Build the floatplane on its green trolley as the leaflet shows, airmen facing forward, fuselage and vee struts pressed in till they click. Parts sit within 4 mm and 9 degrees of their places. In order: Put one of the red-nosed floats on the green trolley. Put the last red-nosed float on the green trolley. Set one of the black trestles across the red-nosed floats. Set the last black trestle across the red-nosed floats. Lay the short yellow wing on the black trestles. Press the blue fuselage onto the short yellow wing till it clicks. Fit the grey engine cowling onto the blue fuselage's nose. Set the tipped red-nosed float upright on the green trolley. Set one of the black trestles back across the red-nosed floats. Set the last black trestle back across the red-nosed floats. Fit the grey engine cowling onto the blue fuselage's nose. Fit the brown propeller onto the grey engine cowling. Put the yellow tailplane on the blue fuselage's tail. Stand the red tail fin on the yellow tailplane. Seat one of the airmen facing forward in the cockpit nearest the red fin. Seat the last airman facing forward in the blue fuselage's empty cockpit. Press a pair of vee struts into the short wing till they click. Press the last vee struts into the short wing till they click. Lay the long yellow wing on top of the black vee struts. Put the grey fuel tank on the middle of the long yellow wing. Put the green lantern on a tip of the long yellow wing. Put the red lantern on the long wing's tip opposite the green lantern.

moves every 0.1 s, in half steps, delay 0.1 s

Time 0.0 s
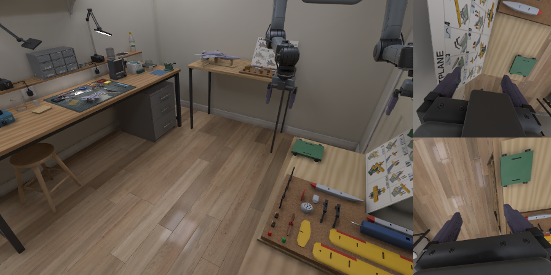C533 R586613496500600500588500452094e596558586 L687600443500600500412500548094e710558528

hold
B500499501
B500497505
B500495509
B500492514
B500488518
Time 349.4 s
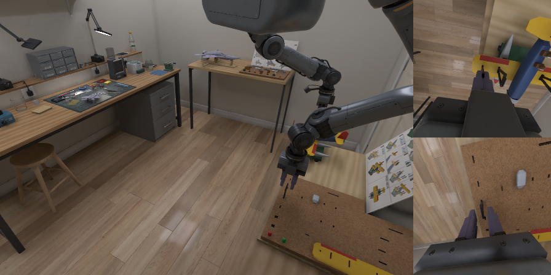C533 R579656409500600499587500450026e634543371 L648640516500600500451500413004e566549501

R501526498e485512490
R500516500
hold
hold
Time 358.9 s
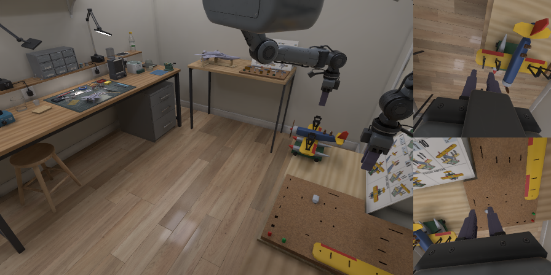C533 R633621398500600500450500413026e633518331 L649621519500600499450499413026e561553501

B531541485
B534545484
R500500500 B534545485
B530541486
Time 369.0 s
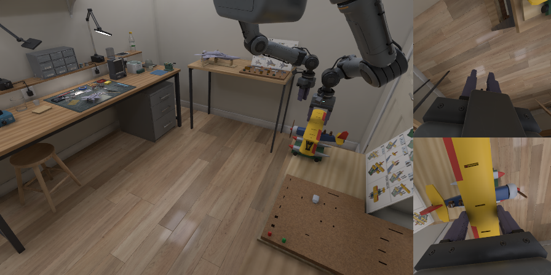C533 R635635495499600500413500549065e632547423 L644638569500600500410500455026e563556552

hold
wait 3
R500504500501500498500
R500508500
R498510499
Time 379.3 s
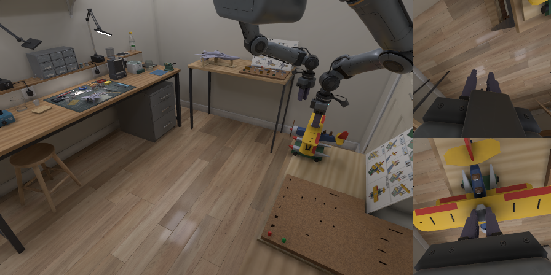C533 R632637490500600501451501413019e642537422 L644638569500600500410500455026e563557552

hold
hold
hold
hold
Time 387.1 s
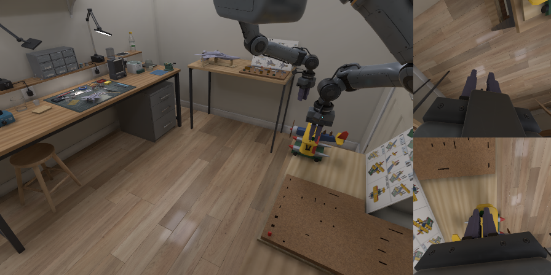C533 R615631455500600500408500538010e631538383 L645638569500600500411500455026e563557552

R550482597498472499500
R551482598500472500500e543484600
R551484598500472500500e551464604
R552486596500472500500e542462604
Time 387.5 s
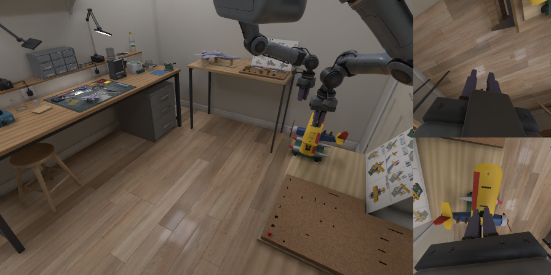C533 R626627477500600500402500518010e639539405 L644638569500600500411500455026e563557552

R550488597500474500500e525472598
R550490597500474500500e509478594
R551492598500472500500e500478594
R553494599501472498500e493476597
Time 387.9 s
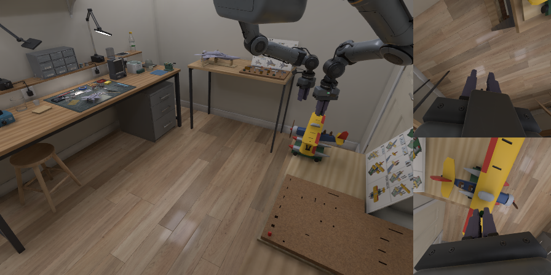C533 R639625502499600499400499494010e645531433 L644638569500600500410500455026e563556552

R551504595501474498500e484476602
R547518589500476500500
R536532565501482498500
R522540540501488498500
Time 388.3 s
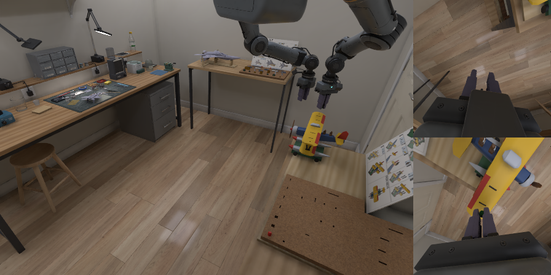C533 R649627519499600500403499477010e641527451 L645638569500600500410500455026e563557552

R512536517
R504524504
hold
hold
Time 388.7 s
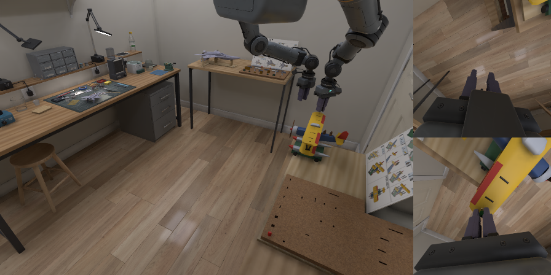C533 R651633523500600500404500474010e634528461 L644638569500600500410500455026e563557552

hold
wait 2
R500502500
R498502499
hold
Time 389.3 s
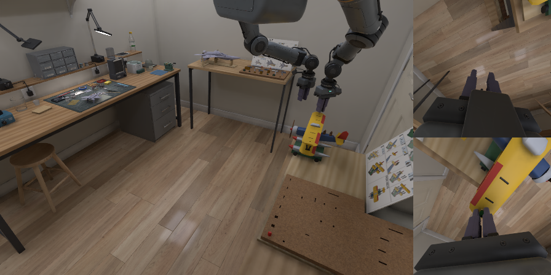C533 R651634523500600500404500474010e634528461 L644638569500600500410500455026e563557552

hold
hold
R502504501
R502508501
R500508500
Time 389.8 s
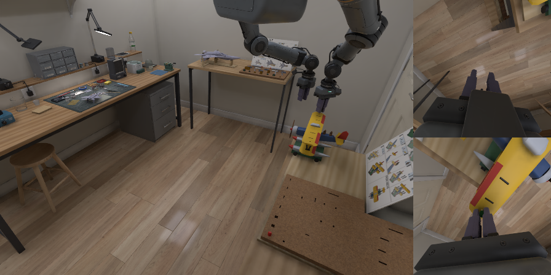C533 R651634523500600500403500474010e634528461 L645638569500600500410500455026e563557552

R501506498
R500504500
R500504500
R500504500
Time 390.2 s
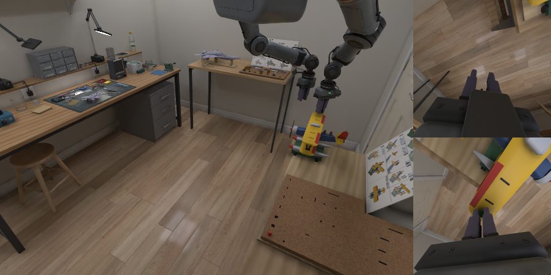C533 R651636523500600500404500474010e633529462 L645638569500600500410500455026e563557552

hold
hold
R500498500
R500496500
R502496501
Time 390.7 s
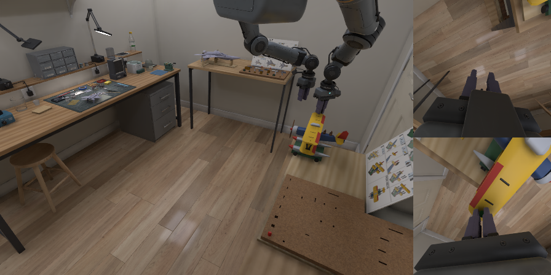C533 R651636523500600500404500474010e633529462 L644638569500600500410500455026e563557552

R502496501
R500496500
R500496500
R500494500
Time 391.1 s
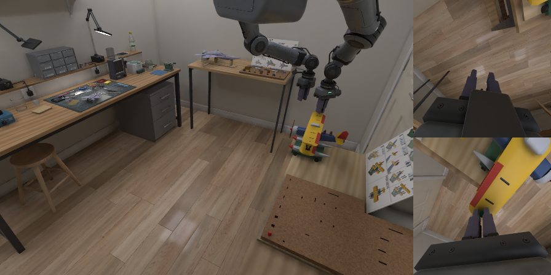C533 R651635523500600500404500474010e633529462 L644638569500600500410500455026e563557552

R500492500
hold
hold
hold
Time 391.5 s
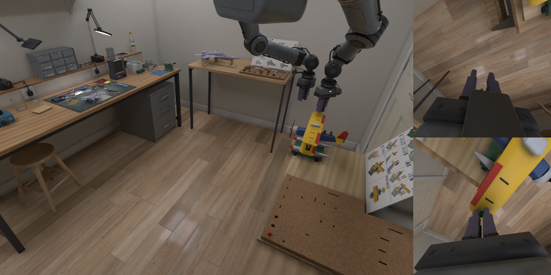C533 R651634523500600500403500474010e634528461 L644638569500600500410500455026e563557552

R498504499
R500508500
R499508502
R499506502
R500506500
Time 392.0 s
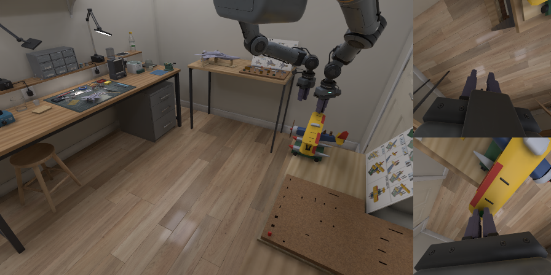C533 R651635523500600500404500474010e633529462 L644638569500600500410500455026e563557552

hold
R500502500
hold
hold
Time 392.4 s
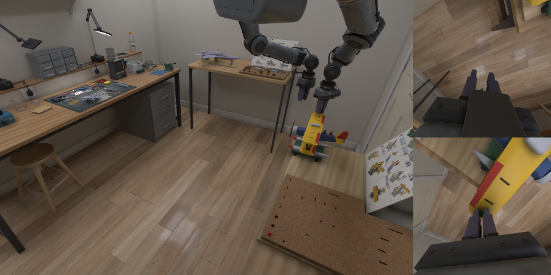C533 R651636523500600500404500474010e633529462 L644638569500600500410500455026e563557552

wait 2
R500498500
R500496500
R502494501
hold
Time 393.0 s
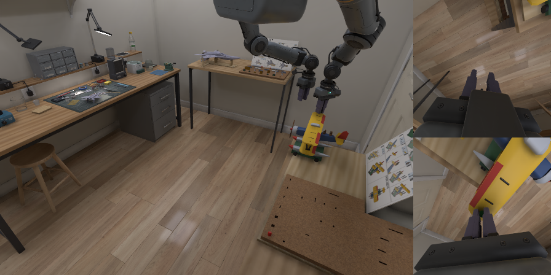C533 R651635523500600500404500474010e633529462 L644638569500600500410500455026e563557552

R500496500
R500494500
R501492498
hold
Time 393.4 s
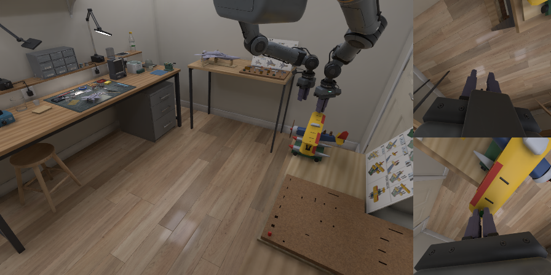C533 R651634523500600500403500474010e634528461 L644638569500600500410500455026e563557552

hold
hold
R498504504
R498508504
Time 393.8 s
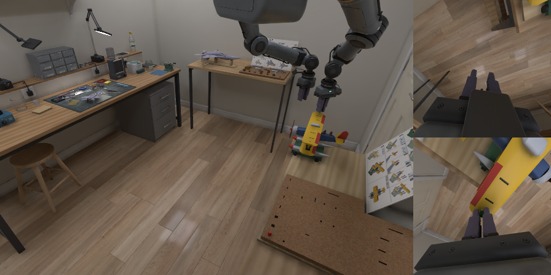C533 R651634523500600500403500474010e634528461 L644638569500600500410500455026e563557552

R499508502
R500506500
R500506500503500499500
hold
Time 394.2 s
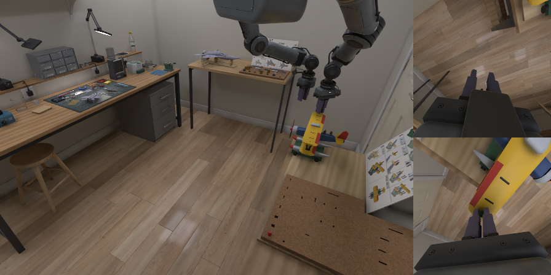C533 R651635523500600500404500474010e633529462 L645638569500600500410500455026e563557552

R501502498500500500500
R502502501
hold
hold
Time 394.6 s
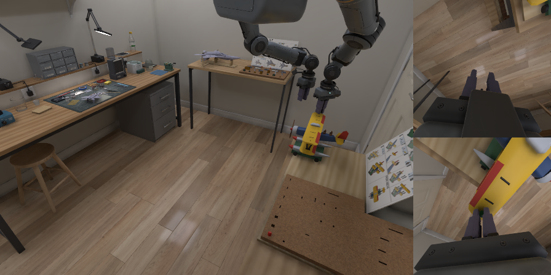C533 R651636523500600500404500474010e633529462 L644638569500600500410500455026e563557552

R498498499
R500496500
R500496500
R500496500
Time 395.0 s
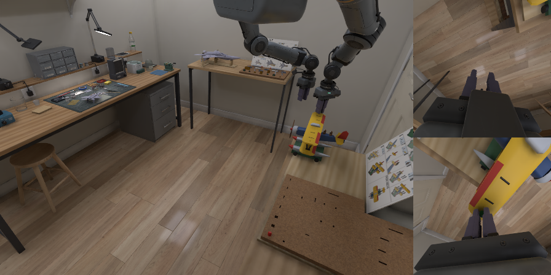C533 R651635523500600500404500474010e633529462 L644638569500600500410500455026e563557552

R500496500
R500496500
R500494500
R500492500
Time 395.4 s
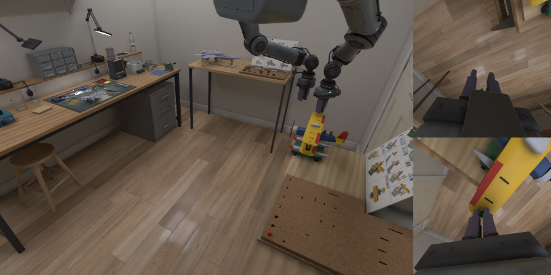C533 R651635523500600500404500474010e634529461 L644638569500600500410500455026e563557552

hold
hold
R500500500
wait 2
R500504500
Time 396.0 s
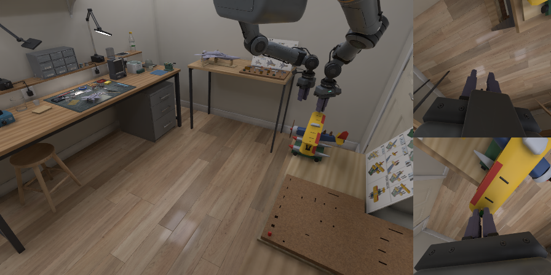C533 R651634523500600500404500474010e634528461 L644638569500600500410500455026e563557552

R503506499
R501506498
R500506500
hold
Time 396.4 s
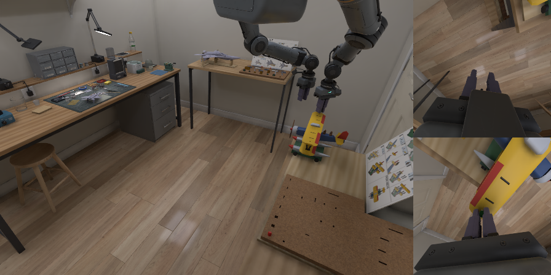C533 R651635523500600500404500474010e634529461 L645638569500600500410500455026e563557552

hold
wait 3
R501500498
hold
hold
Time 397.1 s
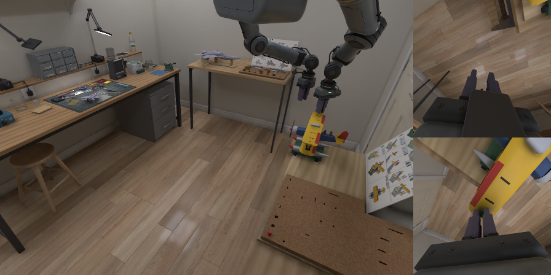C533 R651635523500600500404500474010e633529461 L644638569500600500410500455026e563557552

R500502500
R500504500
R500506500
hold
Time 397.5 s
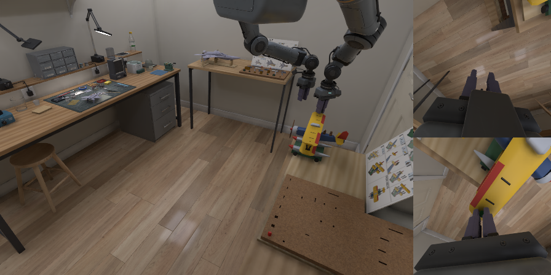C533 R651636523500600500404500474010e633529461 L644638569500600500410500455026e563557552

hold
hold
R500502500
R500506500500500500516
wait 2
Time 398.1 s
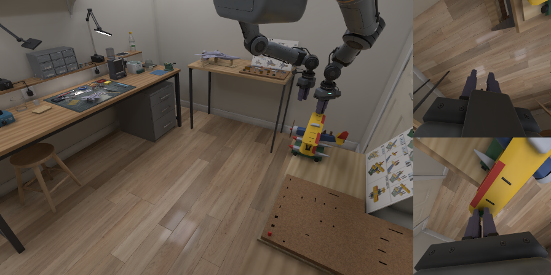C533 R651637523500600500404500474010e632529462 L644638569500600500410500455026e563557552

hold
hold
hold
hold
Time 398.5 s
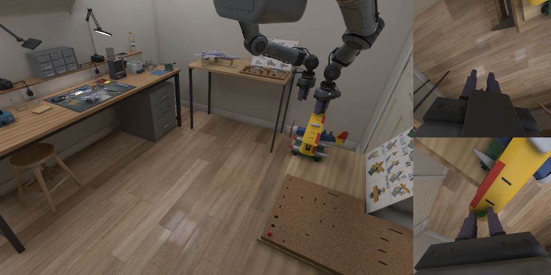C533 R651637523500600500404500474026e632529462 L644638569500600500410500455026e563557552

hold
R500480500
R497458496
R488444478500506500500
R473442455500514500500
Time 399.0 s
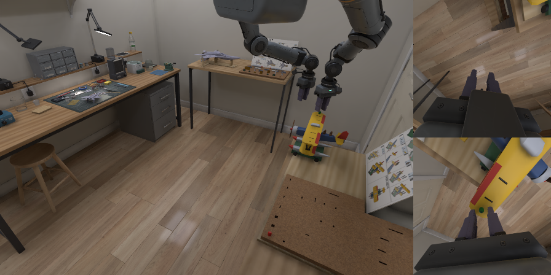C533 R650629521500600501403501475026e638528455 L645638569500600500410500455026e563557552

R457460429499520502500
R446480412499526502500
R440498405500528500500e517520403
R440508402499528502500e514510411
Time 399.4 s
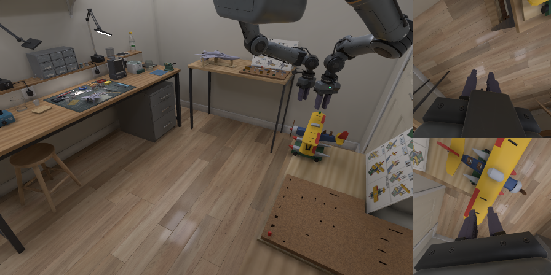C533 R639623503501600501400501493026e645531434 L644638569500600500410500455026e563557552

R440512402499528502500e504514412
R440514405499528502500e492520413
R440516405499528502500e488518413
R442518406500528500500
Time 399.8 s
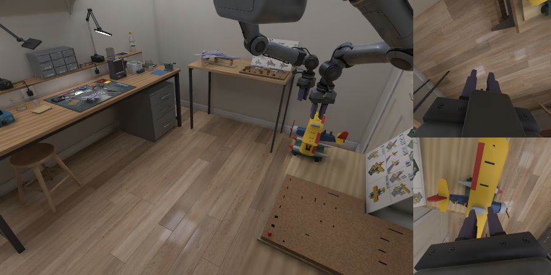C533 R626626482500600500401500515026e644535414 L644638569500600500410500455026e563557552

R442518406500526500500
R442518406499526502500
R442520406499526502500
R443522409500526500500
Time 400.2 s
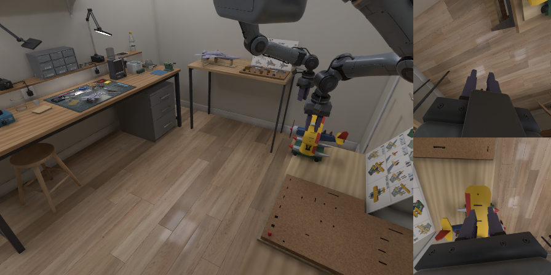C533 R613630461500600500406500535026e638537394 L645638569500600500410500455026e563557552

R443524409500528500500
R444524407500528500500
R442524406500526500500
R441526408502526501500
